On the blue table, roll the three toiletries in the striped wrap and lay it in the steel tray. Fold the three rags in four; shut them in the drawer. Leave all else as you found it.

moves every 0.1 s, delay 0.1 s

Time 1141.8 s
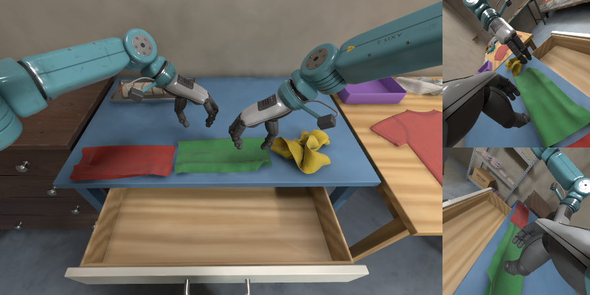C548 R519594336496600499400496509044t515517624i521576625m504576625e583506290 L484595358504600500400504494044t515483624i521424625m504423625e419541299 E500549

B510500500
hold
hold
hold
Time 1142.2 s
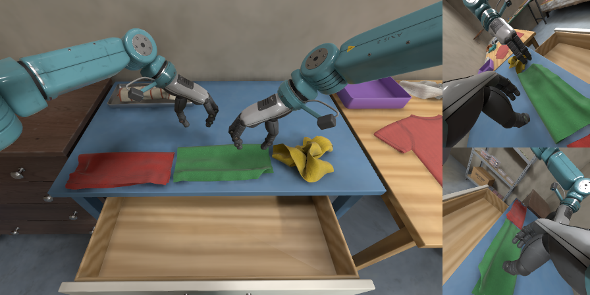C548 R519594337496600500400496509044t515517624i521576625m504576625e583506293 L484595358504600500400504494044t515483624i521424625m504423625e418541302 E500549

hold
hold
hold
hold
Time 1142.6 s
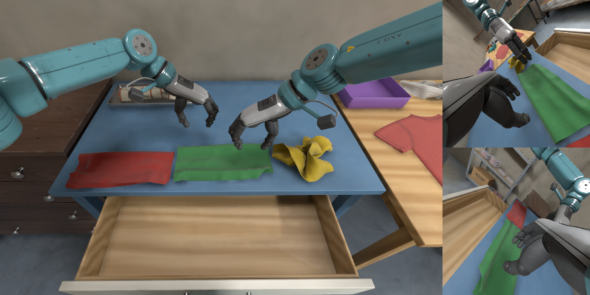C548 R519594336496600500400496509044t515517624i521576625m504576625e583506293 L484595358504600500400504494044t515483624i521424625m504423625e419541302 E500549

hold
R495504499 L505504499
R489508499e498508504 L511507498
R483514499e497516508 L518512497
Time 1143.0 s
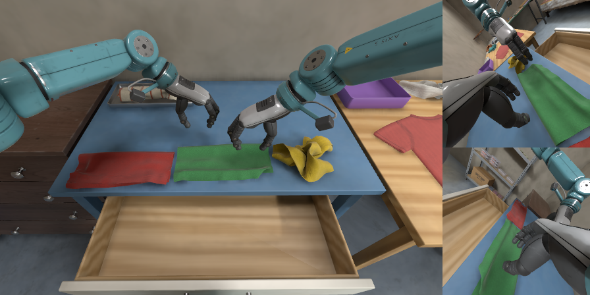C548 R518595336496600499400496509044t515517624i521576625m504576625e582507293 L485596358504600500400504494044t515483624i521424625m504423625e419541302 E500549

R479517499e493518510 L522516497
R476518498501499500500e489517509 L524517496
R477519497e484516510 L523518496
R480519498e484513508 L520518497
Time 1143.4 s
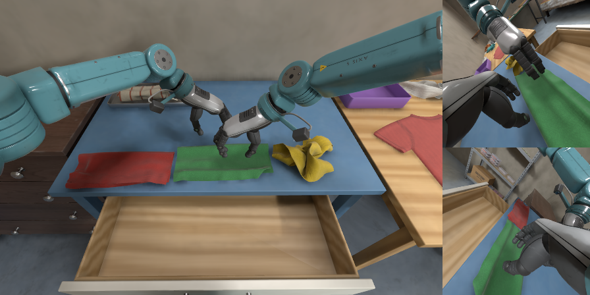C548 R509602335496600500400496508044t515517624i521576625m504576625e579513297 L495602356504600500400504494044t515483624i521424625m504423625e424544303 E500549

R484518499e487514507 L517517498
R489519499e491515506 L511519498
R493519500e492514505 L506519500
R496517500e496514504 L503516500
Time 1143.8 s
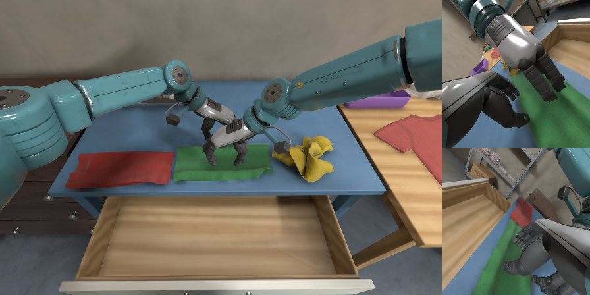C548 R503610335496600500400496508044t515517624i521576625m504576625e573520300 L501610355504600500400503494044t515483624i521424625m504423625e430548303 E500549

R498513499 L502513499
R500511500 L501512500
R500509500 L500510501
R500507500e501507501 L500507500
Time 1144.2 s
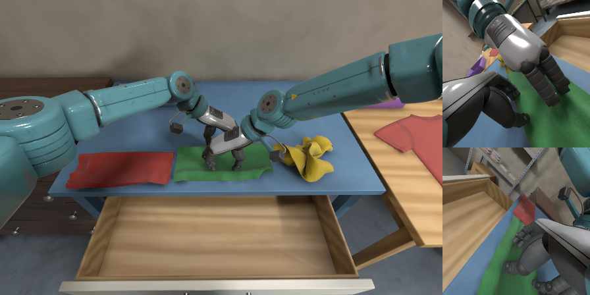C548 R502616335496600500400496508044t515517624i521576625m504576625e572525301 L501616355504600500400504494044t515483624i521424625m504423625e433552303 E500549

R500505500e502507501 L500504500
R500503500e503505500 L500503500
hold
hold
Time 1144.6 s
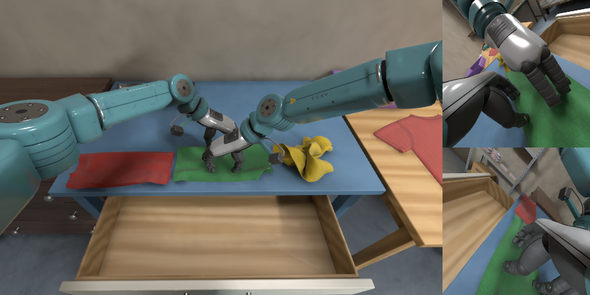C548 R502618335496600500400496508044t515517624i521576625m504576625e573527302 L501618355504600500400504494044t515483624i521424625m504423625e433554303 E500549

hold
R500503500
Rt500500501 L500503500
hold
hold
R501504501 Lt500499501
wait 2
L499503500500500500500
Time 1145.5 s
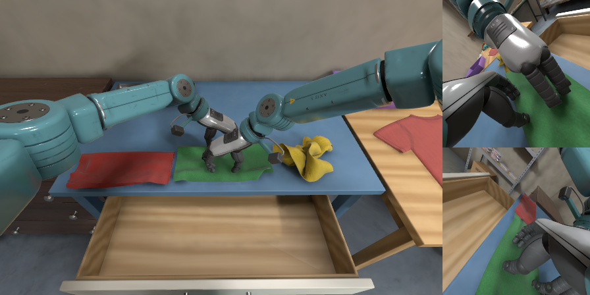C548 R502618336497600500400496508044t515517625i521576625m504576625e572527302 L502618356503600500400503494044t515483625i521424625m504423625e434554303 E500549

Rt500504499i500498500m501497500 Lt500496500i500502500m500503500
R500504500t500506499i500496500m501495500 L500504500t500494499i500505500m500505500
Ri500496500m500495500 Lm500505500
Rt500504500i500496500m500495500 L500503500t500494500i500505500m500505500
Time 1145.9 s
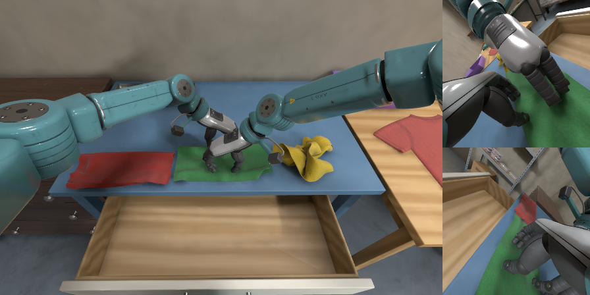C548 R502618336497600500400497508038t515519624i521573625m504573625e572527302 L502618356503600500400503494038t515480625i521427625m504427625e434553303 E500549

Rt500504500i500496500m500495500 Li500505500m500505500
Ri500496500m500495500 L500503500t500496500m500505500
Rt500504500i500496500m500495500 Lt500495500i500505500m500505500
Rt500504500i500496500m500495500 Lt500494500i500505500m500505500
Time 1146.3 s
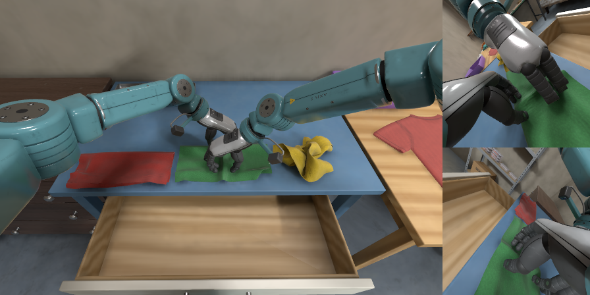C548 R502618336497600500400497508031t515521624i521569625m504567625e572527302 L502618356503600500400503494029t515477625i521432625m504433625e434553303 E500549

Rt500505500i500496500m500495500 Li500505500m500505500
Rt500505500i500496500m500495500 Lt501494500i500505500m500505500
Rt500505500i500496500m500495500 Lt501494500i500505500m500505500
Rt500505500i500496500m500495500 Lt501494500i500505500m500505500
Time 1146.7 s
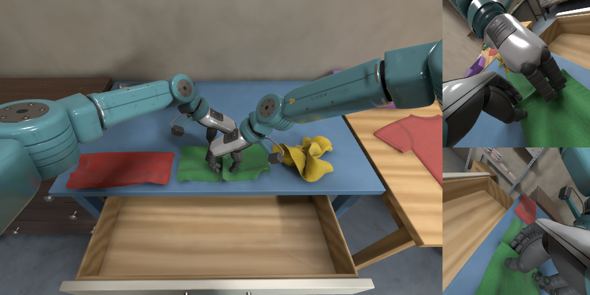C548 R502618336497600500400496508023t515524624i521564625m504561626e572527302 L502618356503600500400503494018t515472625i521438625m504439625e434553303 E500549

Rt500506500i500496500m500494500 L500504500t500493500i500505500m500505500
Rt500506500i500496500m500494500 Lt500493500i500505500m500505500
Rt500506500i500496501m500494500 Lt500493499i500506500m500506500
R500505500t500506499i500496500m500494499 Lt500492499i500506500m500506500
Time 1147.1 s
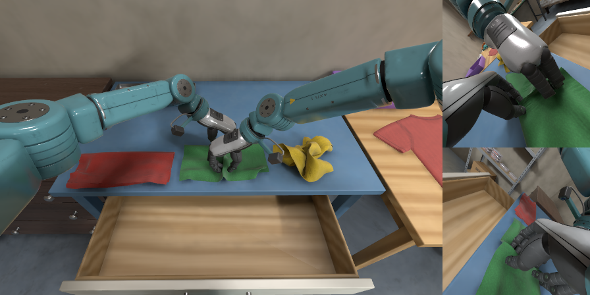C548 R502618336496600501400496508013t515529625i521559625m504555626e573527302 L502618356503600500400503494006t515466625i521444626m504445626e434554303 E500549

Rt500507500i500494500m500494499 Lt500497499i500507499m500506499
R501504499i500494500m500494500 Li500507498m500506499
Rt500501500i500494500m500499500 Lt501491497m500504498
Ri500493498 Lt502484496i499508497m501504498
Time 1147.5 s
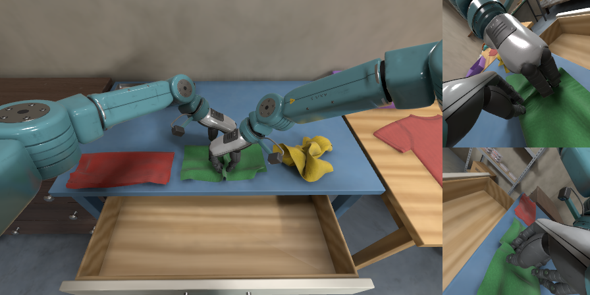C548 R502617336496600501400496508005t514532625i521554626m504551627e573527302 L502618356504600500400504494001t515466625i522449626m504450626e434554303 E500549

Rt501509498i499495498m500495498 Lt502480494i498511496m501505497
Rt502515496i499494497m501493497
Rt503520494i499493497m501492497
R501505500t503521494i499492497 Lt502481494m500507497
Rm500492497
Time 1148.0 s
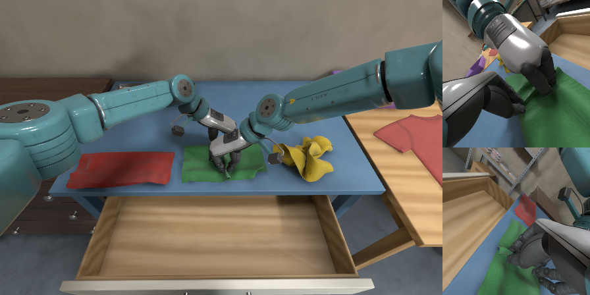C548 R502617336496600501400496508002t514532625i521548625m504550626e573527302 L502618356504600500400504494000t514463625i520449626m504449626e434554303 E500549

hold
L499504500i500512495
Rt503521494i499491496
R500505500
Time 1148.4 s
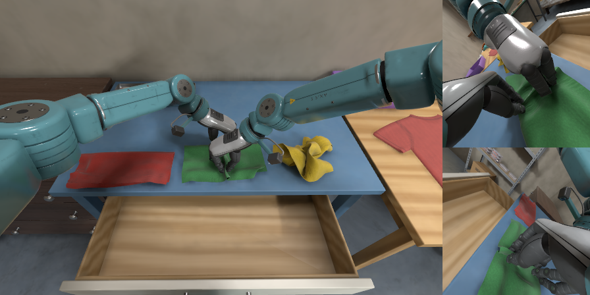C548 R502617336496600501400496508001t514532625i521549625m503549626e573527302 L502617355504600500400504494000t514463625i521449626m503449626e434554303 E500549

L500504500t502481493
R500504500
L500504500
hold
R499505500 L500505500
L500504500
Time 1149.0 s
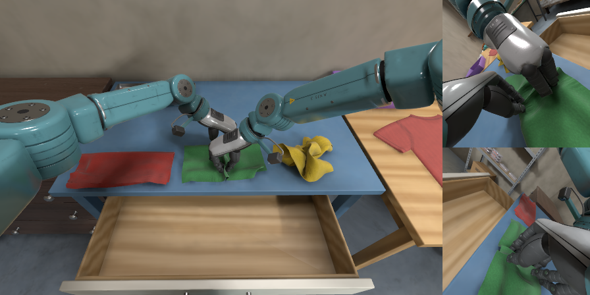C548 R501617336496600501400496508001t513533625i520550625m503549627e572527302 L502618356503600500400504494000t515463625i522449626m503449626e434554303 E500549

L500504500
R500504499
L501504500
R499505500
hold
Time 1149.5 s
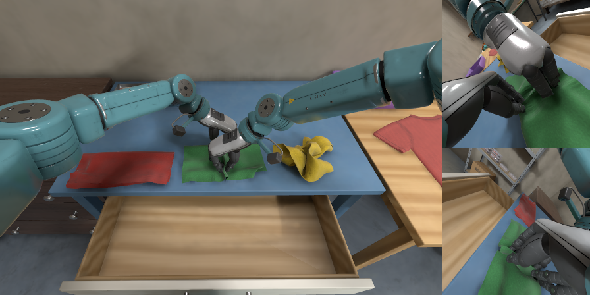C548 R501617336496600501400496508001t513533625i520550625m503549627e572527302 L503618356503600500400503494000t515463625i522449626m503449626e434554303 E500549

hold
R500504499
hold
L500505500
R500505499
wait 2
R500503499 L500502500
R500500499 L499499500
R500496499499499499500 L499495500
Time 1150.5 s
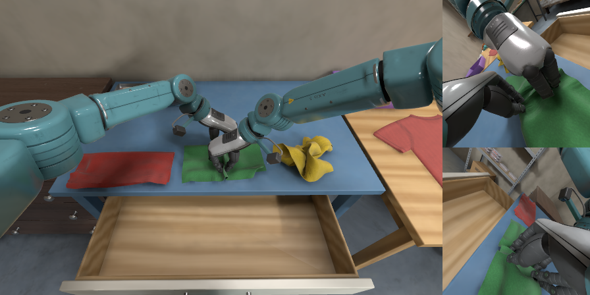C548 R501617336496600501400496508001t513533625i520550625m503549627e572527302 L503617356503600500400503494000t515463625i522449626m503449626e435554303 E500549

R500492499 L499491499
R500489499 L500489500
R500487500m502492496 L500488500
R500484500 L500484500
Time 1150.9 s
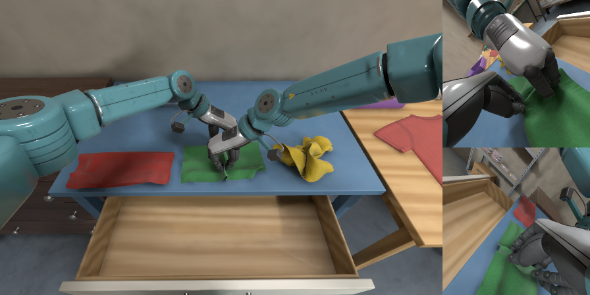C548 R501614335497600500400497507001t513533626i520550625m503549627e572524301 L502614355503600500400503494000t515462625i523449626m503450626e433552303 E500549

R500482500 L500481500
R500480500 L500479500
R500478500 L500479500
R500478499 L500478500
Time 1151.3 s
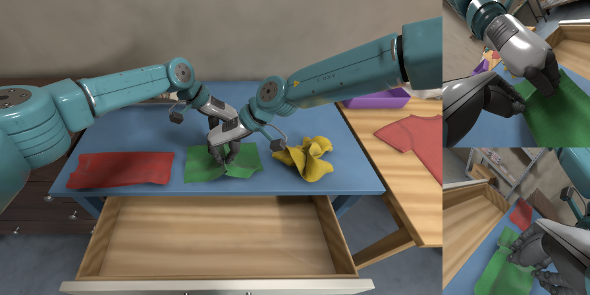C548 R501607335497600500400497507001t514533626i520550625m505549627e572519300 L503607355503600500400503494000t515462625i523449626m503450626e431548303 E500549

R500478499 L500478500e497485501
R500477499 L500477499
R500476498 L500476498
R500474496 L500474496
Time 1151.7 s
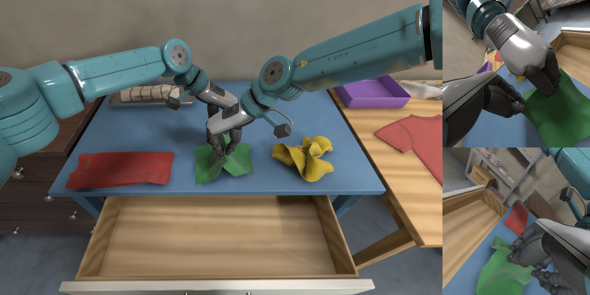C548 R501597335497600500400497507001t514533626i520550625m505549627e573512298 L502597355503600500400503494000t515462625i523449626m503450626e430542304 E500549

R500473495 L500473495
R500473494 L500473495
R500475495 L500474495
R500479496 L499479496e497486499
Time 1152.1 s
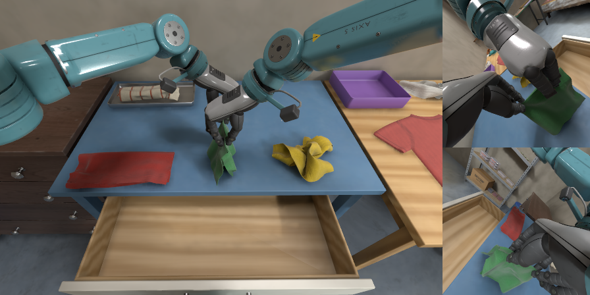C548 R501585333497600500400497507001t514533626i520550625m505549627e574504294 L503585353503600500400503494000t515462625i523449626m503450626e427536303 E500549

R500485497 L500485497e498488499
R500492498 L500492499
hold
hold
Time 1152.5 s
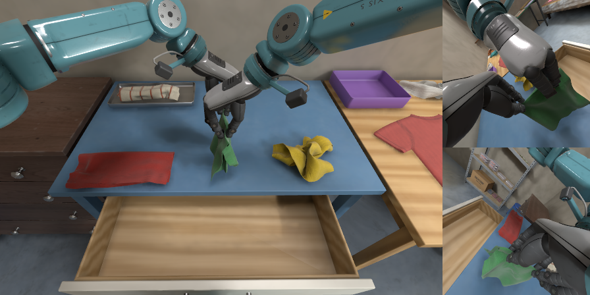C548 R501578332497600500400497507001t514533626i520550625m505549627e575499291 L502578352503600500400503494000t515462625i523449626m503450626e426531303 E500549

hold
hold
hold
hold
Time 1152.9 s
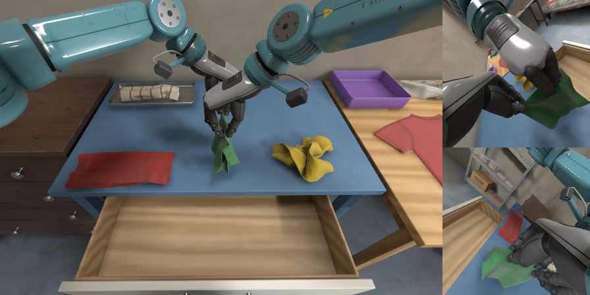C548 R501578331497600500400497507001t514533626i520550625m505549627e575499291 L502578352503600500400503494000t515462625i523449626m503450626e426531303 E500549

hold
R500500499
hold
hold
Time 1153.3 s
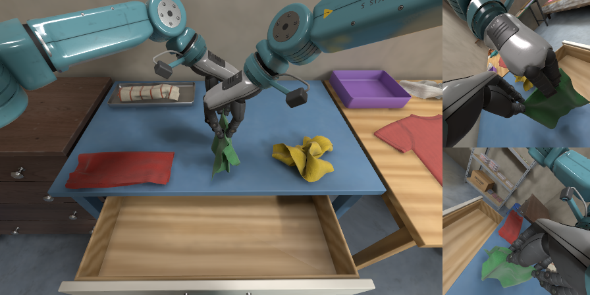C548 R501578331497600500400497507001t514533626i520550625m505549627e575499291 L502578352503600500400503494000t515462625i523449626m503450626e426531303 E500549

hold
hold
hold
hold
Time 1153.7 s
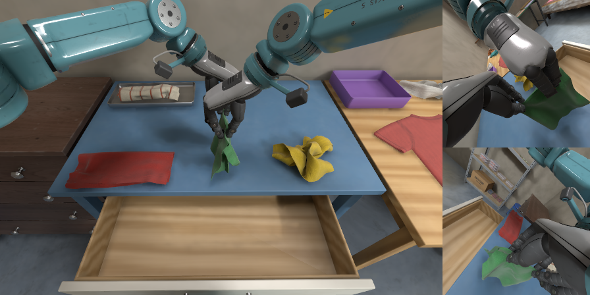C548 R501578331497600500400497507001t514533626i520550625m505549627e575499291 L502578352503600500400503494000t515462625i523449626m503450626e426531303 E500549

hold
hold
hold
hold
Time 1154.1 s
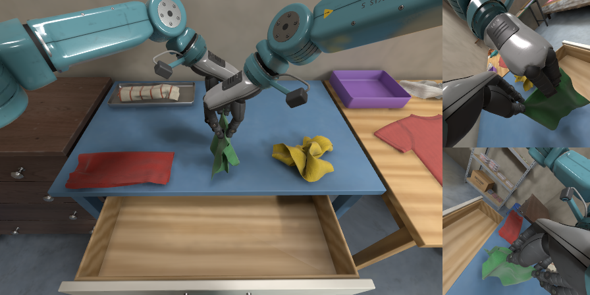C548 R501578331497600500400497507001t514533626i520550625m505549627e575499291 L502578352503600500400503494000t515462625i523449626m503450626e426531303 E500549

hold
hold
hold
hold
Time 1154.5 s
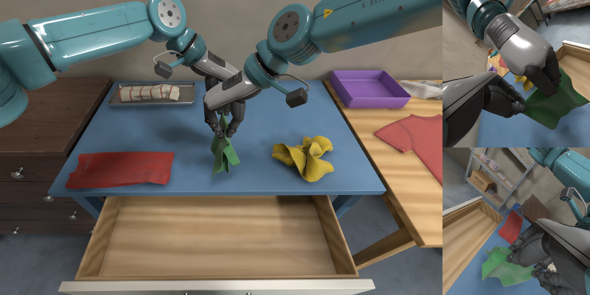C548 R501578331497600500400497507001t514533626i520550625m505549627e575499291 L502578352503600500400503494000t515462625i523449626m503450626e426531303 E500549

hold
L500500500
R500501498 L500500498
R500501495 L500500496
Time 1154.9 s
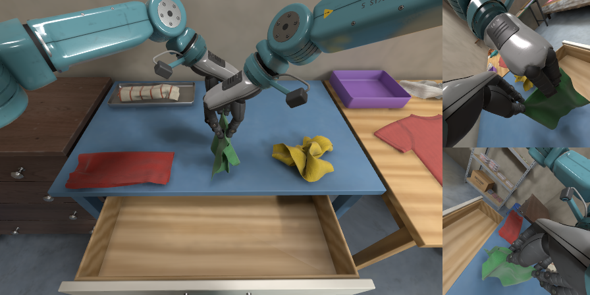C548 R501578331497600500400497507001t514533626i520550625m505549627e575499291 L502578351503600500400503494000t515462625i523449626m503450626e426531303 E500549

R501500494 L501500495
R501500494 L501500494500499500500
R501500494 L500501494
R501500494 L500501495
